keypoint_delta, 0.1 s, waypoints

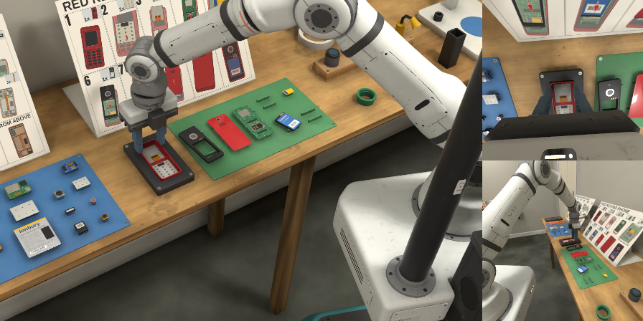R -128 1049 1064, -1 100 1, 83 0 56, 42. Camera 1886, 5 72 70, 100 -6 0

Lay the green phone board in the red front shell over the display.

R500482500500500500500500500
